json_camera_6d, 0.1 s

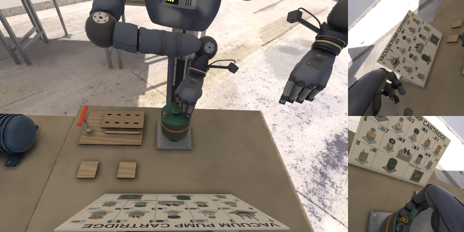R 54 -9 671, -8 68 73, -43 64 -64, 6, tips 15 32 124, 17 61 126, 7 45 63, -10 42 56, -22 42 51. L 303 -48 523, -7 66 74, 62 -56 55, 15, tips 17 -26 106, 17 -68 108, 7 -44 74, -10 -40 66, -21 -39 59. Base. Camera 1490, 6 -66 -75
{"right": {"position": [0.054, -0.009, 0.671], "rotation": [0.902, 0.361, -0.238, -0.426, 0.640, -0.639], "gripper": 0.006, "thumb": [0.015, 0.032, 0.124], "index": [0.017, 0.061, 0.126], "middle": [0.007, 0.045, 0.063], "ring": [-0.010, 0.042, 0.056], "little": [-0.022, 0.042, 0.051]}, "left": {"position": [0.303, -0.048, 0.523], "rotation": [-0.781, -0.501, 0.372, 0.620, -0.555, 0.554], "gripper": 0.015, "thumb": [0.017, -0.026, 0.106], "index": [0.017, -0.068, 0.108], "middle": [0.007, -0.044, 0.074], "ring": [-0.010, -0.040, 0.066], "little": [-0.021, -0.039, 0.059]}, "base": [0.000, 0.000, 0.000]}

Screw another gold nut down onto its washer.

{"right": {"position": [0.053, -0.009, 0.671], "rotation": [0.998, 0.048, 0.037, -0.009, 0.728, -0.686], "gripper": 0.008, "thumb": [0.015, 0.030, 0.124], "index": [0.017, 0.063, 0.125], "middle": [0.007, 0.045, 0.062], "ring": [-0.010, 0.042, 0.056], "little": [-0.022, 0.042, 0.050]}, "left": {"position": [0.303, -0.048, 0.522], "rotation": [-0.782, -0.500, 0.373, 0.620, -0.556, 0.554], "gripper": 0.015, "thumb": [0.017, -0.026, 0.107], "index": [0.017, -0.068, 0.108], "middle": [0.007, -0.044, 0.074], "ring": [-0.010, -0.040, 0.066], "little": [-0.021, -0.039, 0.059]}, "base": [0.000, 0.000, 0.000]}
